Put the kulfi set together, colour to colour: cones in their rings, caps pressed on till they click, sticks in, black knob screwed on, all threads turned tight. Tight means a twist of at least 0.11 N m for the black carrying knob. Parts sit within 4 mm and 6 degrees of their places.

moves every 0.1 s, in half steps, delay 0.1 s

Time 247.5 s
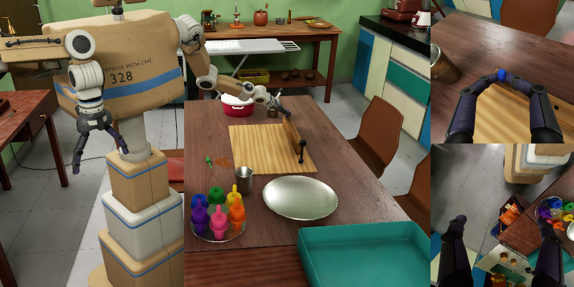C528 R421629471500600500574500567126t500426646i500574647e372551454 L591697692566562542554500416009t500513645i500487646e490634656

L498478501
L497456499
L498424489
L499402477e473490525
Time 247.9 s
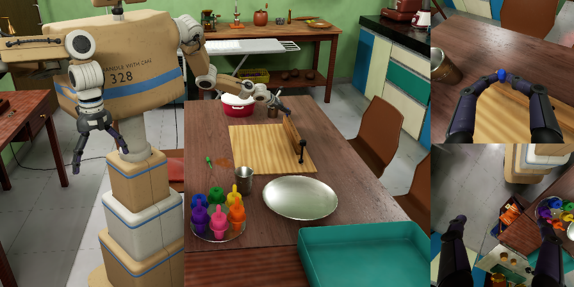C528 R421629471500600500574500567126t500426646i500574647e372551454 L591693692566562542554500416009t500513645i500487646e488634657

L501410447502512499500e475492521
L505432416502526499500e479496511
L507458393500534500500e486502500
L508470380498536501500e492504495
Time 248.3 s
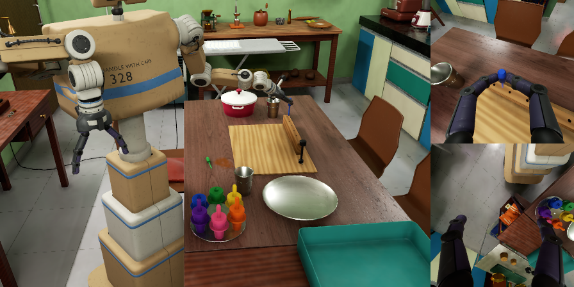C528 R421629471500600500574500567126t500426646i500574647e372551454 L591677682570561537547500412009t500513645i500487646e483632661

L505474375500536500500e496506493
L499476377500534500500e499506491
L492476378500534500500e500506493
L489476376497536499500e502506492
